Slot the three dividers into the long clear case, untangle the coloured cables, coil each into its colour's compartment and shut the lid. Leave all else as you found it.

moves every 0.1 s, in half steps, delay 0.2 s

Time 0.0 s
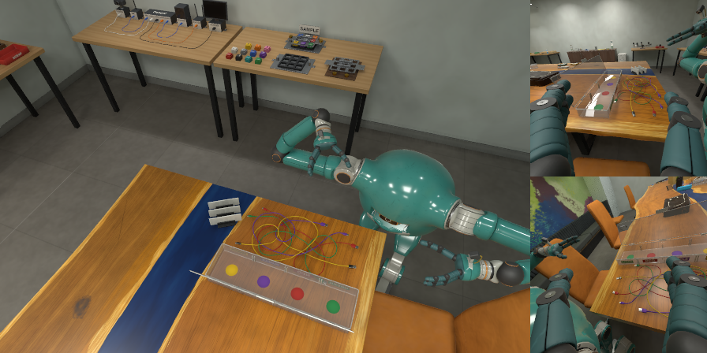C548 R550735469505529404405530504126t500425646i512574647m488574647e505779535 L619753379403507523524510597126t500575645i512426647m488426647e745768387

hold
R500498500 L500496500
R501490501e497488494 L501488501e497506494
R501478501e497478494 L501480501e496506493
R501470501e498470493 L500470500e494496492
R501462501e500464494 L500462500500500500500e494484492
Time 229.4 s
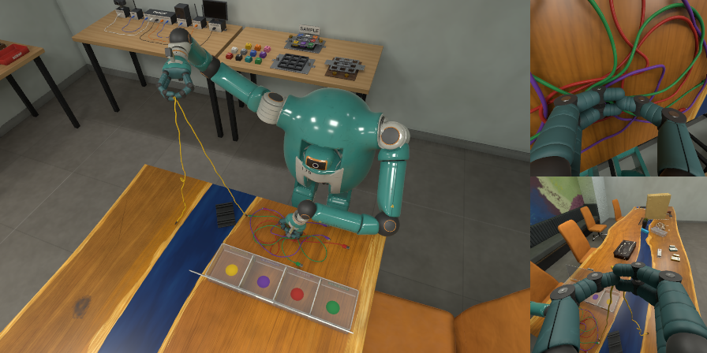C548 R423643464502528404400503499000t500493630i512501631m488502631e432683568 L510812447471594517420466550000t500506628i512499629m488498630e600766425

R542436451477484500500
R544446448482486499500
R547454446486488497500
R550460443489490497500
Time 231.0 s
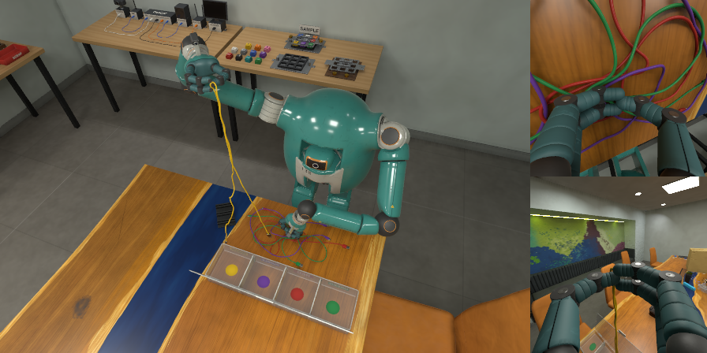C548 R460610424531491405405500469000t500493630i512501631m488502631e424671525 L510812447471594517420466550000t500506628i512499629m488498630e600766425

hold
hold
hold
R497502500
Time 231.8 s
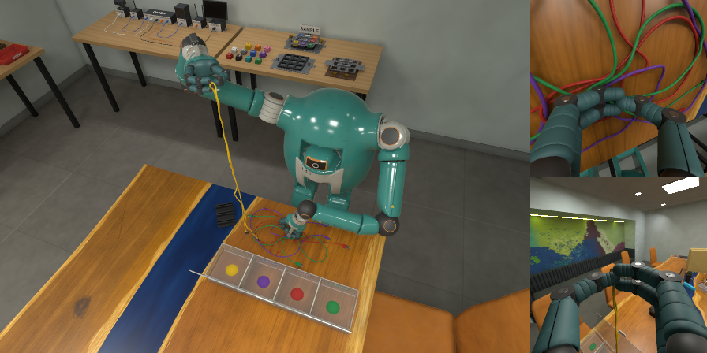C548 R460610424531491405405500469000t500493630i512501631m488502631e424671525 L510812447471594517420466550000t500506628i512499629m488498630e600766424

hold
hold
hold
hold
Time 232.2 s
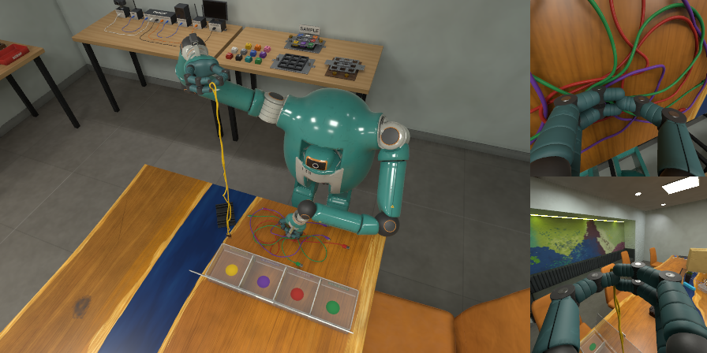C548 R460610424531491405405500469000t500493630i512501631m488502631e424671525 L510812447471594517420466550000t500506628i512499629m488498630e600766424

hold
hold
hold
hold
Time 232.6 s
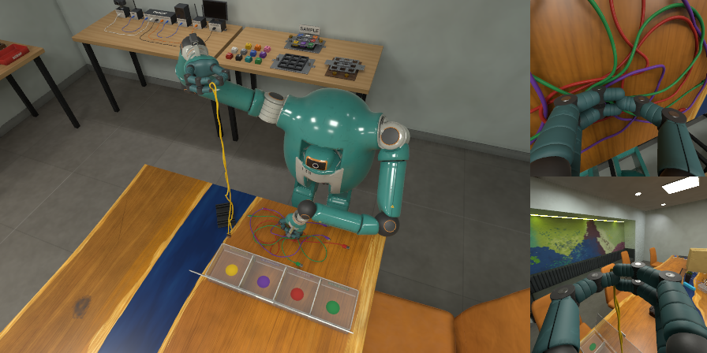C548 R460610424531491405405500469000t500493630i512501631m488502631e424671525 L510812447471594517420466550000t500506628i512499629m488498630e600766424

hold
hold
hold
hold
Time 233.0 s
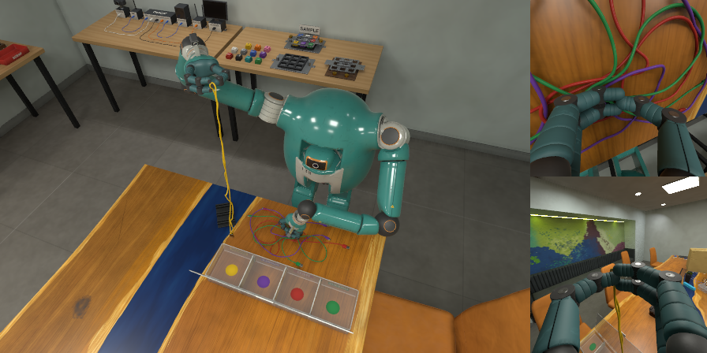C548 R460610424531491405405500469000t500493630i512501631m488502631e424671525 L510812447471594517420466550000t500506628i512499629m488498630e600766425

hold
hold
hold
hold
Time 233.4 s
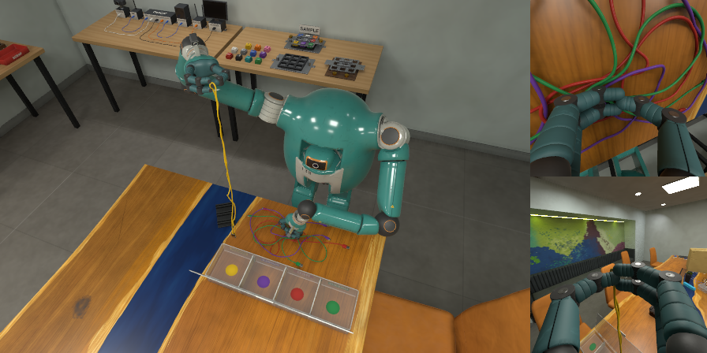C548 R460610424531491405405500469000t500493630i512501631m488502631e424671525 L510812447471594517420466550000t500506628i512499629m488498630e600766425

hold
hold
hold
hold
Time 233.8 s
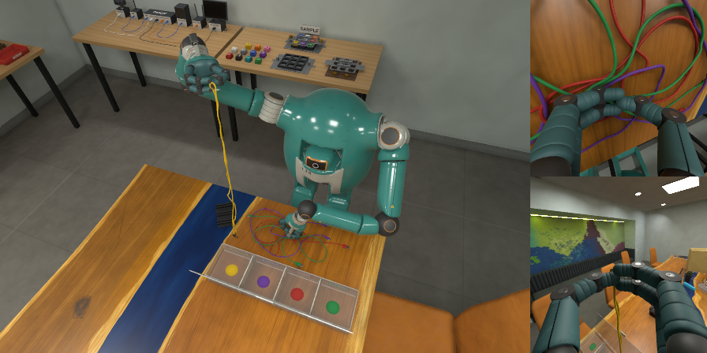C548 R460610424531491405405500469000t500493630i512501631m488502631e424671525 L510812447471594517420466550000t500506628i512499629m488498630e600766425

hold
hold
hold
hold
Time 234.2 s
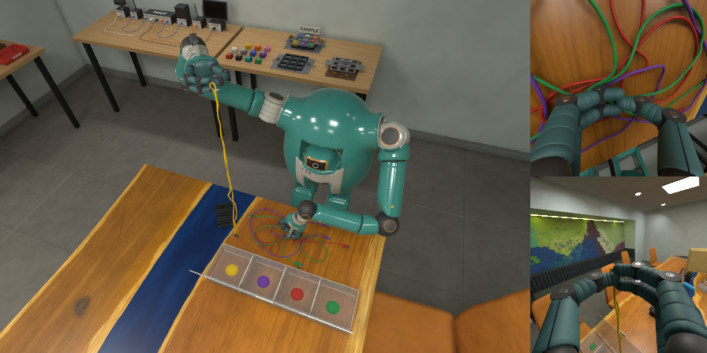C548 R460610424531491405405500469000t500493630i512501631m488502631e424671525 L510812447471594517420466550000t500506628i512499629m488498630e600766425

hold
hold
hold
hold
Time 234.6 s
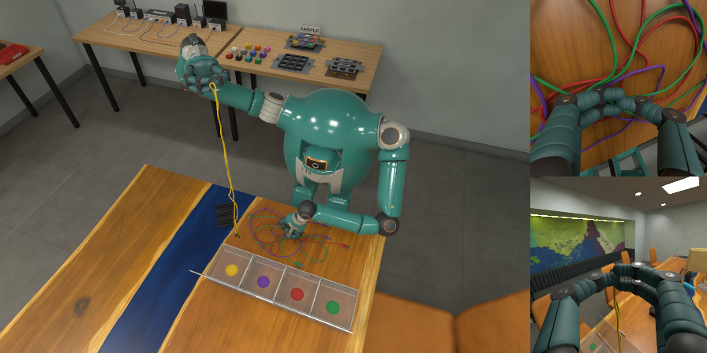C548 R460610424531491405405500469000t500493630i512501631m488502631e424671525 L510812447471594517420466550000t500506628i512499629m488498630e600766425

hold
hold
hold
hold
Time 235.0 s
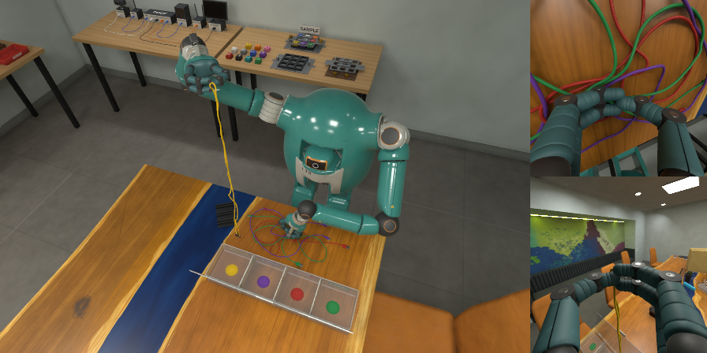C548 R460610424531491405405500469000t500493630i512501631m488502631e424671525 L510812447471594517420466550000t500506628i512499629m488498630e600766425

hold
hold
hold
hold
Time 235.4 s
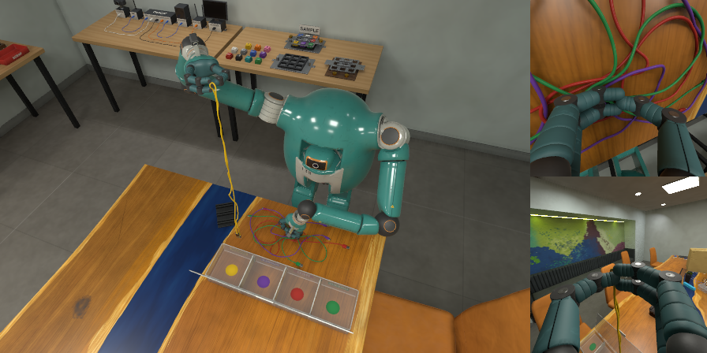C548 R460610424531491405405500469000t500493630i512501631m488502631e424671525 L510812447471594517420466550000t500506628i512499629m488498630e600766425

hold
R513498487 L501492501
R529496473499498499500 L503474500t500504504i500494505m500496504
R538496464 L504450496t500522513i500476513m500479511
R540494464497498500500 L510432493501498501500t500545517i500456517m500458516
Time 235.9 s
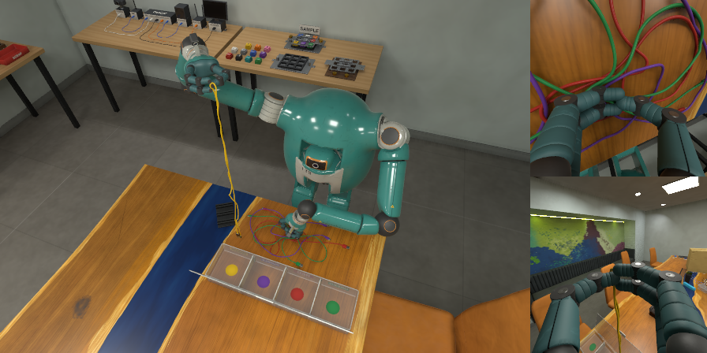C548 R461610422531491405405501469000t500493630i512501631m488502631e424670522 L511810447471594518420466550000t500506629i512498629m488498630e600766424

R540494464497498500500 L525432488504490504500t500546512i500451512m500452512
R539496463497498500500 L538436481509478511500m500464505e551504502
R539494463496498499500 L541448467512466520500e568538536
R540494464497496497500 L539460449513458524500t500505499e567564565
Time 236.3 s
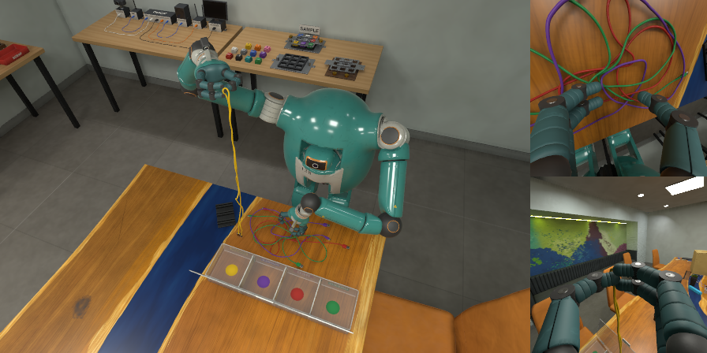C548 R470609414533490406406500467000t500493630i512501631m488502631e427667514 L514796445467593518418463544078t500549646i512454648m488455647e606763422

R540496464 L534468427516454524500e556560571
R539496463497498500500 L527470412516452524500m500499500e538546565
R539494463 L533468403513452524500e544522540
R538498461499498499500 L544468406513454524500e554508525
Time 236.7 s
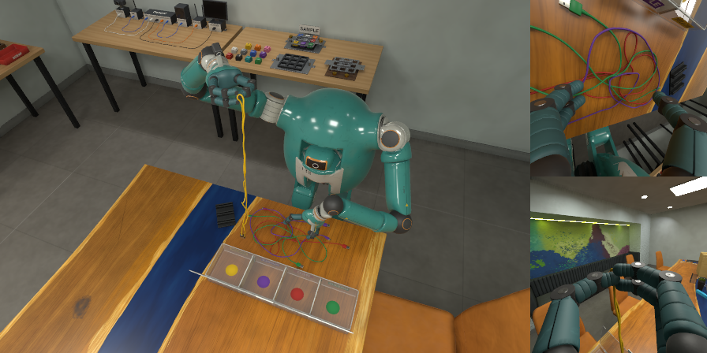C548 R479607406535488407406500465000t500493630i512501631m488502631e430664506 L522787432447583514417445512097t500558645i512443647m488444646e618775435

R540494464 L557462413517460528500e561504529
R540494464496498499500 L568458427520466531500
R540494464496496499500 L574454447520474534500
R538498461 L574452466523482536500
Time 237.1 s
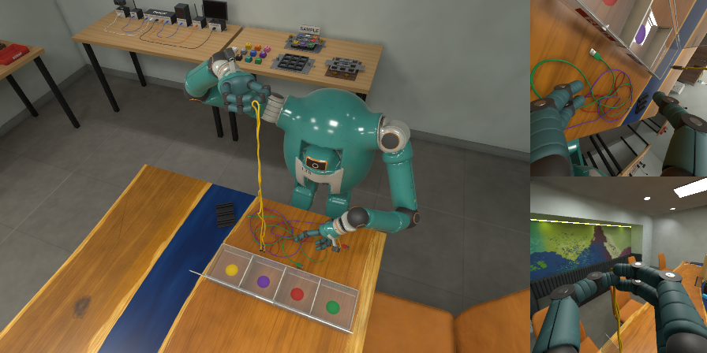C548 R488606397536486408407500464000t500493630i512501631m488502631e435662497 L532779412429570503431431479097t500558645i512443647m488443646e631776442

R539496463499498499500 L568450479523484539500
R539494465 L558448486523484539500
R531496471497498500500 L535446498527488538500
R522496477 L514444505530490538500e499514533
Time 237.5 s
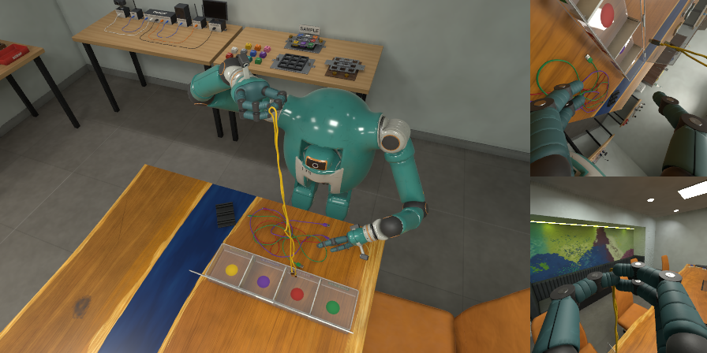C548 R497605389538484409408500462000t500493630i512501631m488502631e441660489 L547767404412547501457421457097t500558645i512443647m488443646e640779454

R510500487499500499500 L499454507525494532500e557474505
L492468506519498524500e597438483
L493476504517498520500e579442482
Re500494506 L492474503519496521500e538470492
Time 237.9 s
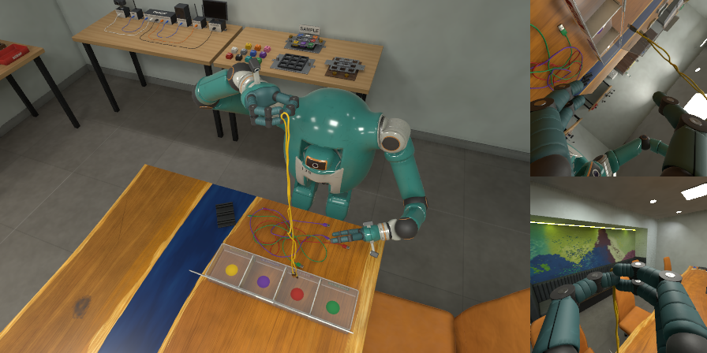C548 R501605385538483409408500461000t500493630i512501631m488502631e443660486 L550755405403523502481423439097t500558645i512443647m488443646e651774455

L483464492524496527500e504494493
L476450476529496534500e490496482
L466446467530498526500e509456445
L457450464530500512500e526414413
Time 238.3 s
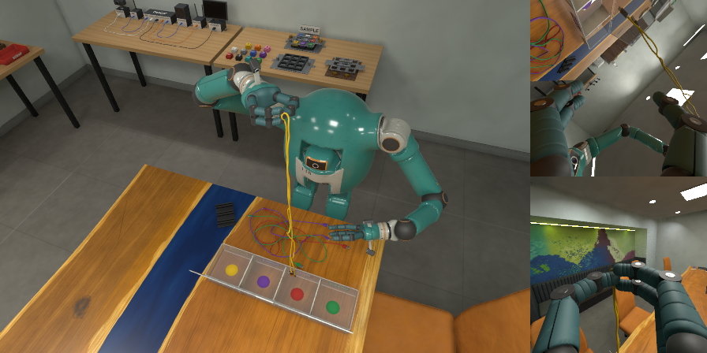C548 R501604385538482409408500461000t500493630i512501631m488502631e443659487 L547747404400504501496432426097t500558645i512443647m488443646e654770452

L450450463528500505500e517400402
L449454464528500502500e499408412
L447454465527500501500e483418422
L447450465527500501500e472424431
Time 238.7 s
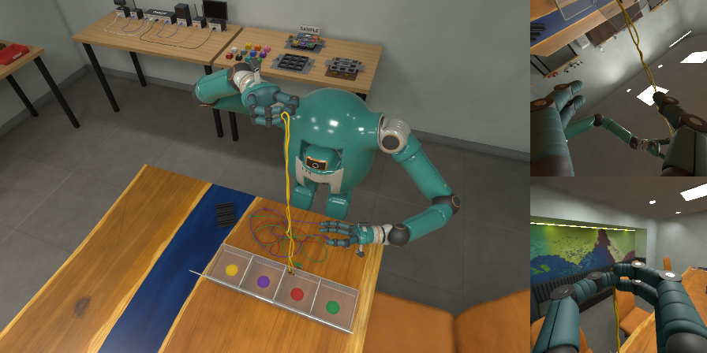C548 R501605385538483409408500461000t500493630i512501631m488502631e443659486 L537736396400494501502451413097t500558645i512443647m488443646e657750432

L453458468525502502500e469436442
L460466472521502501500e471450455
L471476481516500501500e478466471
L483482489508500500500
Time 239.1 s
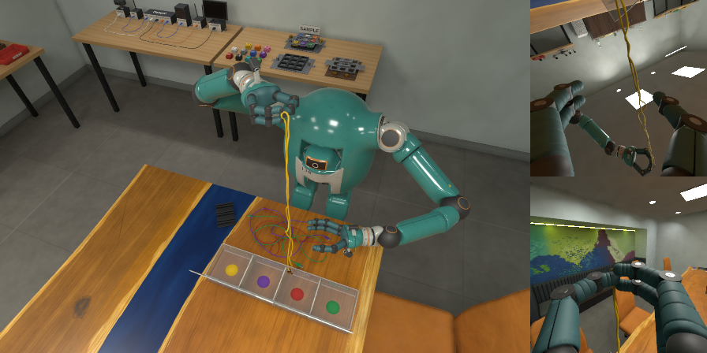C548 R501605385538483409408500461000t500493630i512501631m488502631e443659487 L526727388400493500502469405097t500558645i512443647m488443646e650737419

L493492496503500500500
hold
L500500500
hold
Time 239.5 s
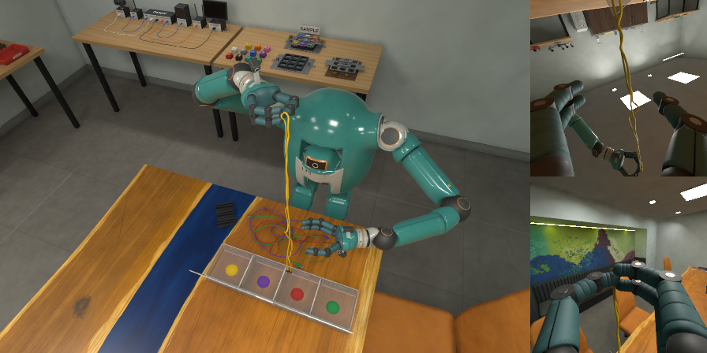C548 R501604385538483409408500461000t500493630i512501631m488502631e443659487 L522724386400493500502474403097t500558645i512443647m488443646e648734417

hold
hold
hold
R503498500
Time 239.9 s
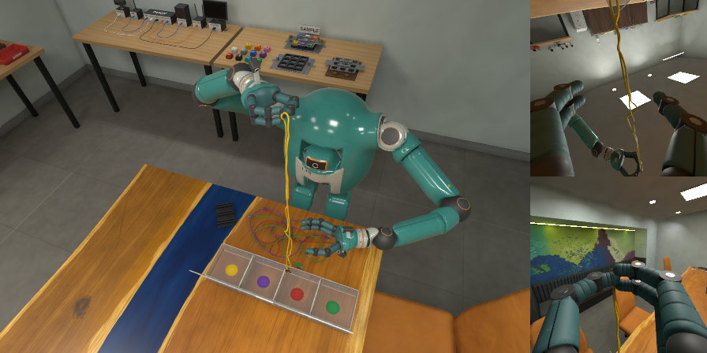C548 R501605385538483409408500461000t500493630i512501631m488502631e443659487 L522723386400493500502474403097t500558645i512443647m488443646e648734417

hold
hold
hold
hold
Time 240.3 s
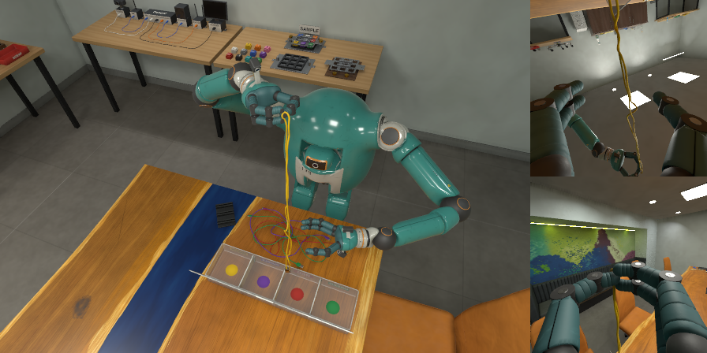C548 R501604385538483409408500461000t500493630i512501631m488502631e444659487 L522723386400493500502474403097t500558645i512443647m488443646e648734417

hold
hold
hold
hold
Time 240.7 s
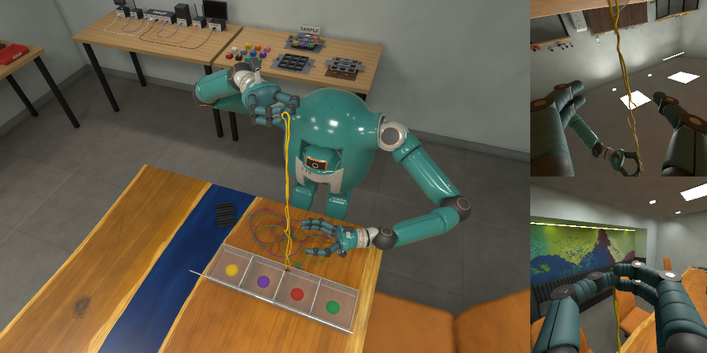C548 R501604385538483409408500461000t500493630i512501631m488502631e444659487 L522724386400493500502474403097t500558645i512443647m488443646e648734417

hold
hold
L482498496
L462494488
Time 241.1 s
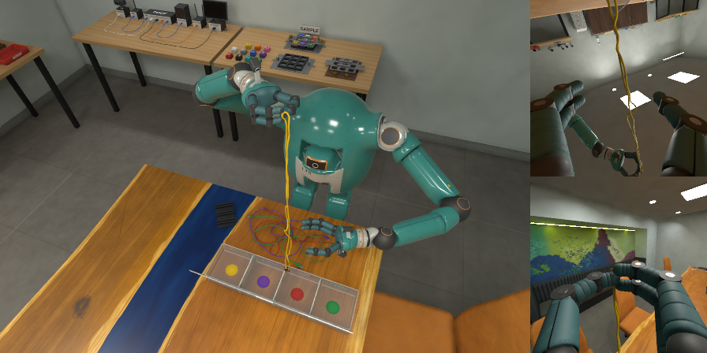C548 R501604385538483409408500461000t500493630i512501631m488502631e444659487 L522724386400493500502474403097t500558645i512443647m488443646e648734417

L449492484
L445492482
L446494487
L448494491
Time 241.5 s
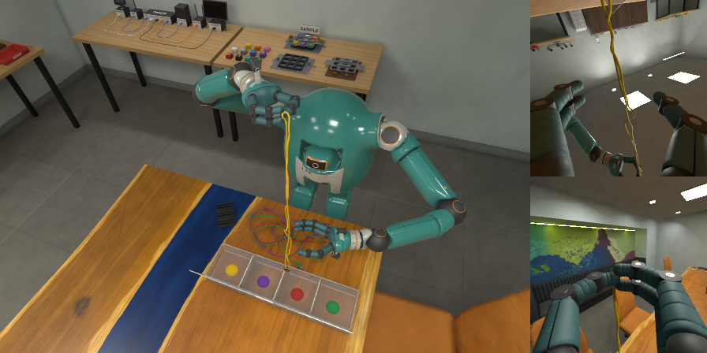C548 R501604385538483409408500461000t500493630i512501631m488502631e444659487 L514722384400493500502474403097t500558645i512443647m488443646e639732412

L449496495
L452496498
L459496499
L469496500497498500500
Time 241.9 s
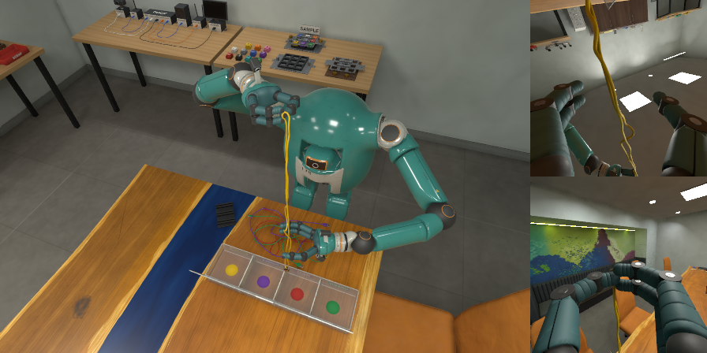C548 R501604385538483409408500461000t500493630i512501631m488502631e444659487 L502721382400493500502474403097t500558645i512443647m488443646e629731408

R499502499 L484500499479498499500
R499506496 L497500500456496499500
R497510494 L500500500446496501500
R497510494 L500500500445496499500
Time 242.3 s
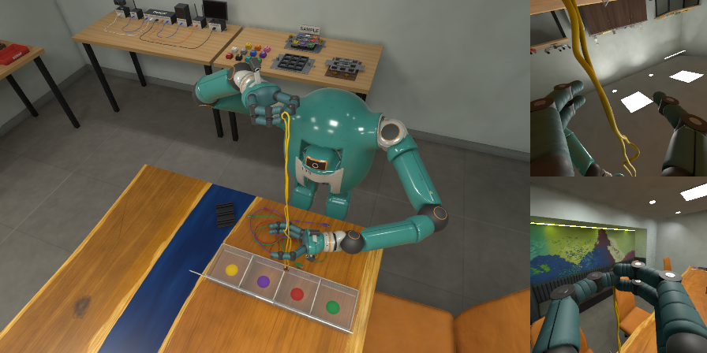C548 R501605385538483409408500461000t500493630i512501631m488502631e443659486 L496721382400493500503463407097t500558645i512443647m488443646e625731407

R496508496506500503500 L500500500442496499500
R497506497510498504500 L501500501439496499500
R500506497511498505500 L500500500436494500500
R501508496513498507500 L500500500435494501500
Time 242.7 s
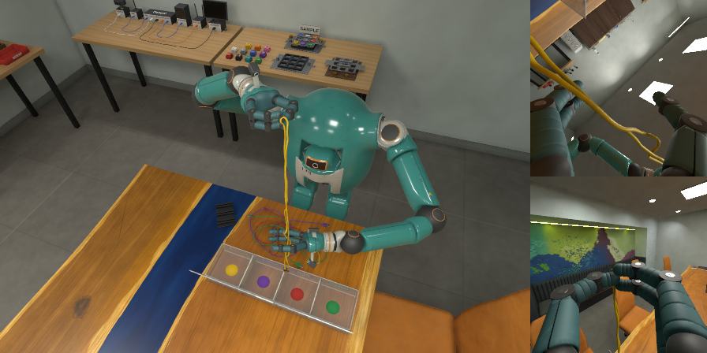C548 R500607384539486409408500461000t500493630i512501631m488502631e443659486 L496721382400493500505427432097t500558645i512443647m488443646e624735408

R499506496511498505500 L500502500431496500500e496516504
R497508494511500505500 L501500499426494498500
R499512496511500505500 L500498500422494500500
R500516497511498505500 L500500500419494500500
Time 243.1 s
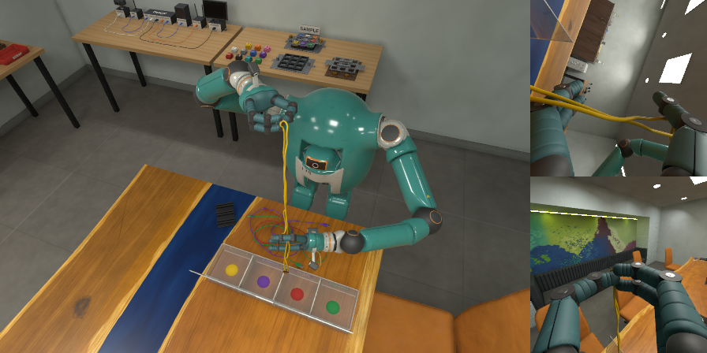C548 R500609383540495409409500459000t500493630i512501631m488502631e445658485 L497721382400493500507403478097t500558645i512443647m488443646e624738408

R499526496511498505500 L500502500417494500500
R496530496510498507500 L500500500419494500500
R497520497507500504500 L500500500448496499500
hold
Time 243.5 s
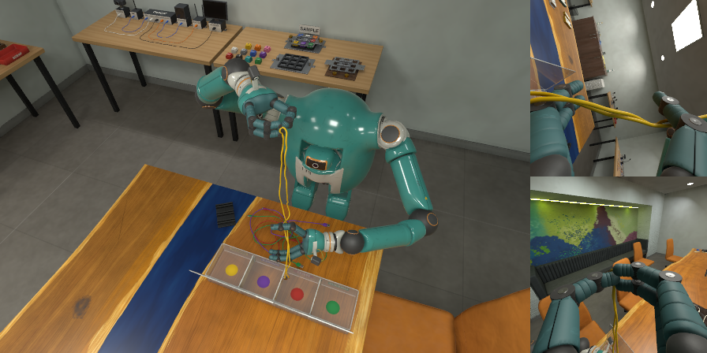C548 R500613382541505409409499459000t500493630i512501631m488502631e446659484 L497721382400493500506408539097t500558645i512443647m488443646e621745411

hold
hold
hold
R500522497506498503500 L500502500459498499500
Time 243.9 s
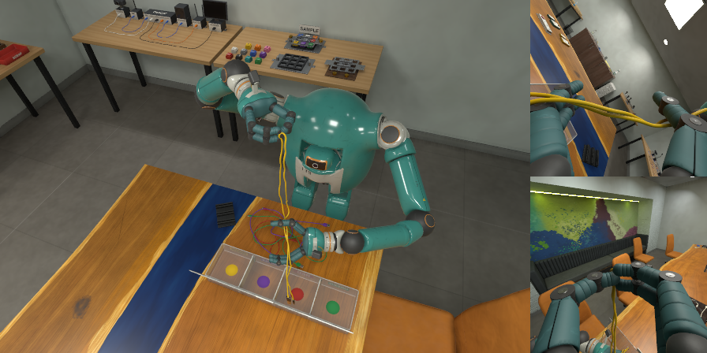C548 R499615382541507409409499459000t500493630i512501631m488502631e446658484 L497721382400493500506415553097t500558645i512443647m488443646e621745411

R499544496509498506500 L500500500418494498500
R496556496511500505500 L500500500404492499500e487522510
R497558497511500505500 L499498501400494500500
R499560499511498505500 L500500500397494500500
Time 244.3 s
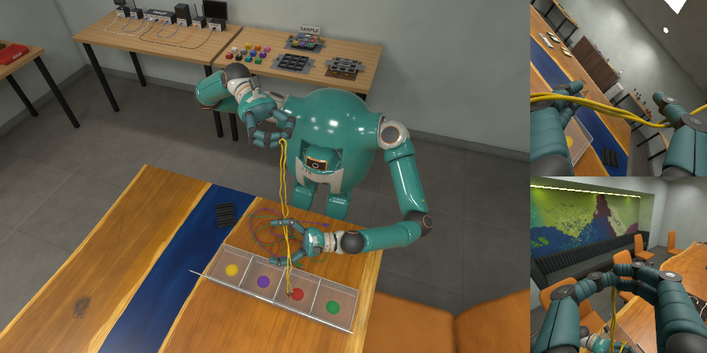C548 R499621381542512410409499458000t500493630i512501631m488502631e444660484 L497721382400493500503442581097t500558645i512443647m488443646e619749412

R499564496513498507500 L500502500397492500500e487520510
R501562490513498507500 L500500500397492500500
R503562480511498505500 L500500500397492500500
R502560463511498505500 L500502500398492499500
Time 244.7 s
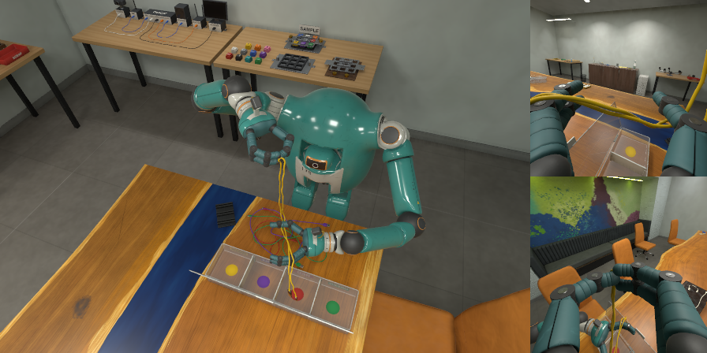C548 R499635380542523412410499457000t500493630i512501631m488502631e442664484 L497721382400493500499515599097t500558645i512443647m488443646e615754415

R501556448511498505500 L500500500401492499500t500501500
R502550435511498505500 L500498500401492499500t500501501
R502548429511500505500 L500500500402494500500i500500499
R502558426511500505500 L500500500404494499500e494504503
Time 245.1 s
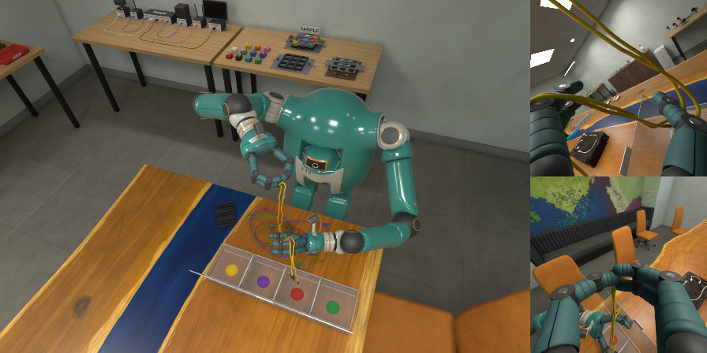C548 R499648371542532415410499455000t500493630i512501631m488502631e445668476 L497721382400493499494580560098t500558645i512443647m488443646e613757417

R502572429511500505500 L500500500409494499500i500499499
R502590438511500505500 L500500500412494498500
R501600450511498505500 L500500500417494500500i500499500
R499604466511498505500e507536479 L500498500419494500500
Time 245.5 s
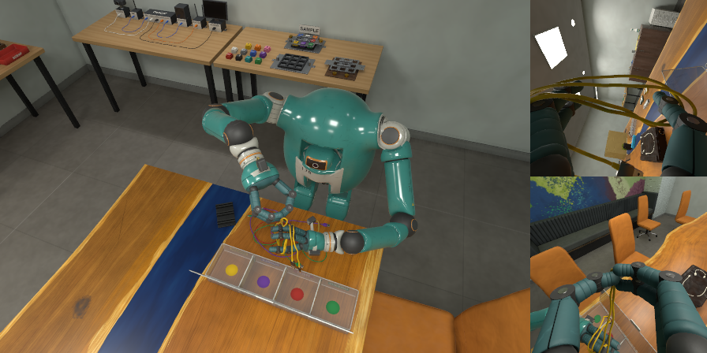C548 R500663356541541419411499455000t500493630i512501631m488502631e454673465 L497721382400493500493600494098t500559646i512443646m488443646e611758418

R500602480510500504500 L499500501424494498500t500500499
R501596493509500506500 L499500501428494500500
R501588504510500507500 L500500500431496500500t500500499
R500578511511500505500 L500502500434496500500
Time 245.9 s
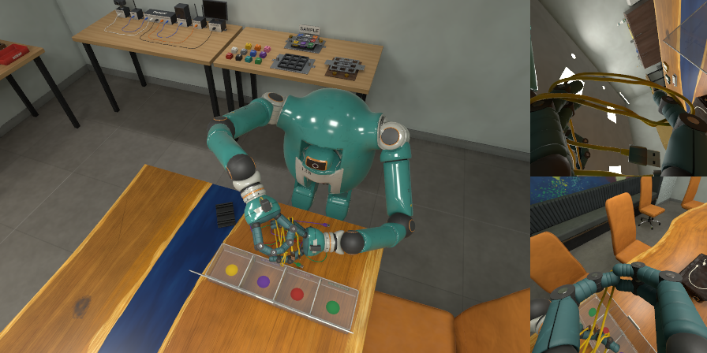C548 R499686349540550423411499454000t500493630i512501631m488502631e454682461 L497721382400493499495579438097t500558646i512443646m488443646e610760419

R500568514511498505500 L500500503438496501500i500499501
R499554516513498507500 L500500503439496499500m500497500
R500540517511500505500 L499500501442496499500
R500526517506500503500 L499500501445496499500i500499500m500495499
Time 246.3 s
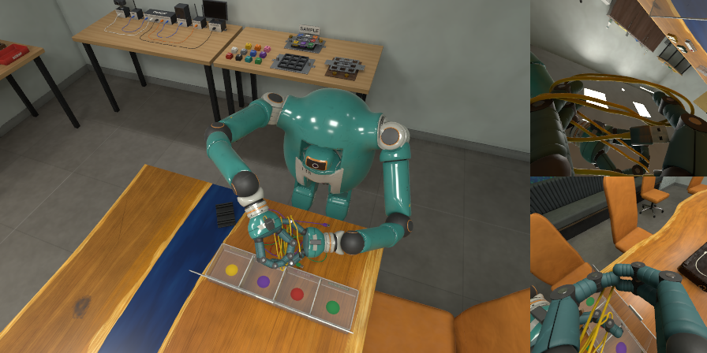C548 R500703352538558428412499453000t500493630i512501631m488502631e451686462 L497721382400493500497541409096t500558645i512443647m488446647e609761419

R499520516 L500502503448496499500
L500500503467496499500m500495499
R500502503 Lm500495499
Lm500495499
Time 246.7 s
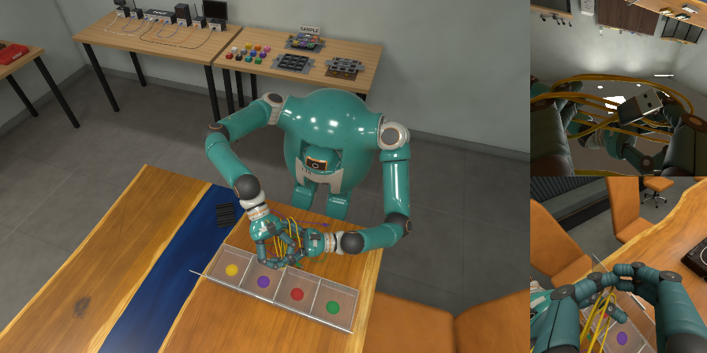C548 R500709355537561430412499453000t500493630i512501631m488502631e449687463 L497721382400493500500502400097t500558645i512443647m488445647e608761420

Lm500495499
L500500500500500500500i500500499m500495499
hold
Lm500495499
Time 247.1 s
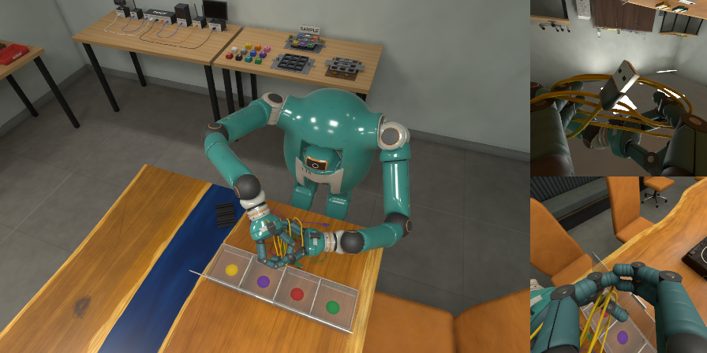C548 R500709356537561430412499453000t500493630i512501631m488502631e449687463 L497721382400493499500500400097t500558645i512443647m488444647e608761420

L499500501t500501501m500495499
hold
Li500499500
hold
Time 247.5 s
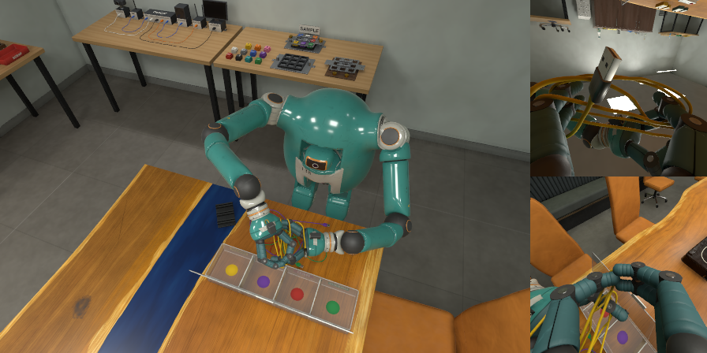C548 R500709356537561430412499453000t500493630i512501631m488502631e449687463 L497721382400493500500500400098t500558646i512443646m488443647e608761420

hold
Lm500495499
Lt500500499
hold
